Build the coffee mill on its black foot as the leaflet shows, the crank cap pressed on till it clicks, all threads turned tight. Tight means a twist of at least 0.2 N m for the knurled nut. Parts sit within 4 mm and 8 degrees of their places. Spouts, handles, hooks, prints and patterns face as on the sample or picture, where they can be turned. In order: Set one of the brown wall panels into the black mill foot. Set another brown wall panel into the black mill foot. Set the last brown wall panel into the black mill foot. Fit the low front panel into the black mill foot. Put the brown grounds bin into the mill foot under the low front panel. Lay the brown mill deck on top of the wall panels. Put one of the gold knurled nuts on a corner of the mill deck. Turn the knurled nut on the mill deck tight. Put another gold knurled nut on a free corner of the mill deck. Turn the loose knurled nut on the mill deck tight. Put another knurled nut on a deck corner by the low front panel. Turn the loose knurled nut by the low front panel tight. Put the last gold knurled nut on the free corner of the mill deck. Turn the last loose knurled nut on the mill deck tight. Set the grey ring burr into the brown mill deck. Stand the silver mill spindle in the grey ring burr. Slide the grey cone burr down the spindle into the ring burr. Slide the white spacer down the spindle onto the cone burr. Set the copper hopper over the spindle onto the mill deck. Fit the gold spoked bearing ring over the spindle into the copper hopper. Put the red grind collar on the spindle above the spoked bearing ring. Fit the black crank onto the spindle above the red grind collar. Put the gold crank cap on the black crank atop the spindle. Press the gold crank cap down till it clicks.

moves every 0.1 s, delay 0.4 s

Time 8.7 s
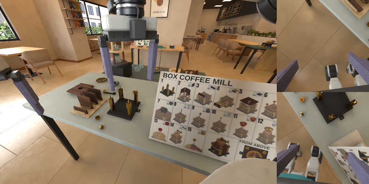C533 R496538322500600500586500550128e568484306 L406557300500600500587500550128e392502227 E470533

hold
R500498500 L500498500
R500494500e500493500 L500493500e500493500
R500487500e500486500 L500487500e500486500
R500481500e500481500 L500482500e500482500
R500477500e499480500 L500477500e501480500
R500476500e499480500 L500476500e501479501
R500479500e500480500 L501478500e501480500
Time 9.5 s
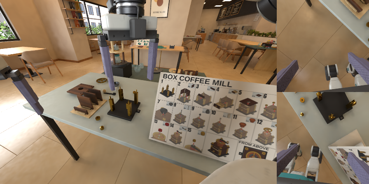C533 R496537322500600500586500550128e568484306 L406557300500600500586500550128e392502227 E470533

R500481500e500480500 L500480500e500480500
R500480500e500480500 L500481500e500480500
R500480500e500480500 L500481500e500480500
R500480500e500480500 L500480500e500480500
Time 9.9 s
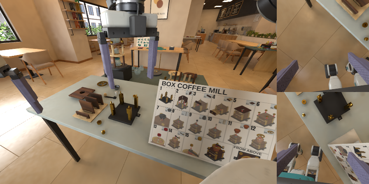C533 R496536322500600500586500550128e567484306 L406555300500600500587500550128e392502227 E470533

R500480500e500480500 L500480500e500480500
R500481500e500480500 L500480500e500480500
R500480500e500480500 L500480500e500480500
R500480500e500480500 L500480500e500480500
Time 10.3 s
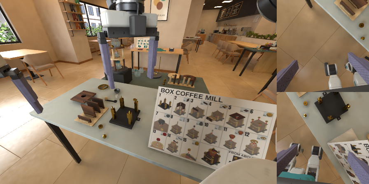C533 R496536322500600500586500550128e567484306 L406555300500600500587500550128e392502227 E470533

R500481500e500480500 L500481500e500480500
R500481500e500480500 L500481500e500480500
R500483500e501481501 L500483500e499481500
R500488500e502483501 L500488500e498484500
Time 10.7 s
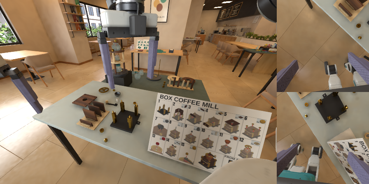C533 R496536322500600500586500550128e567484306 L406555300500600500587500550128e392502227 E470533

R500495500 L500495500e499492500
hold
hold
hold
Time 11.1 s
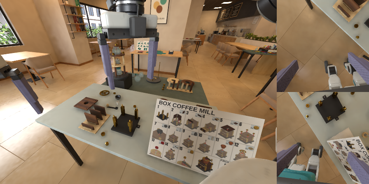C533 R496537322500600500586500550128e568484306 L406557300500600500587500550128e392502227 E470533

hold
hold
B500500506
B500500518
B500500533
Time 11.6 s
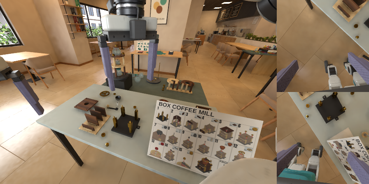C533 R496538322500600500586500550128e568484306 L406557300500600500587500550128e392502227 E470533

L498500499 B500500547
R498499499 B500500557
L499500499 B500500564
B500500569
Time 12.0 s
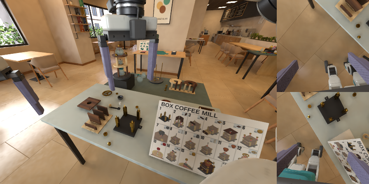C533 R496538322500600500586500550128e567484306 L406557300500600500587500550128e392502227 E470533

R500500500 B500500570
B500500566
B500500560
B500500551
